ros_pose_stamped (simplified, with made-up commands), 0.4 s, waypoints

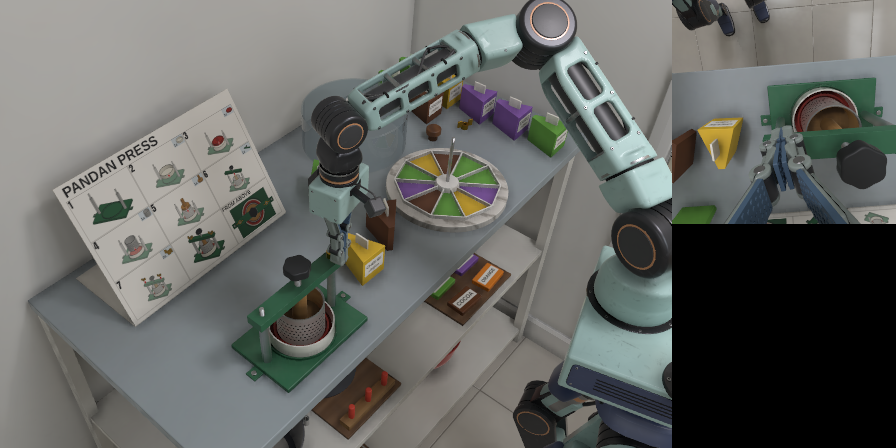R 513 121 1029, 0 -1 -100, 7 100 -1, 0. Base. Camera 125 907 1941, 32 -65 -69, -89 -45 0
pose: {position: {x: 0.5127, y: 0.1209, z: 1.0295}, orientation: {x: 0.037, y: 0.999, z: -0.004, w: 0.001}}
gripper: {position: 0.0000}
base: {forward: 0.0000, left: 0.0000, turn_left: 0.000}

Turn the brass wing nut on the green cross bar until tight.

pose: {position: {x: 0.5531, y: 0.1294, z: 1.0294}, orientation: {x: -0.016, y: 1.000, z: -0.002, w: 0.001}}
base: {forward: 0.0001, left: 0.0000, turn_left: 0.000}
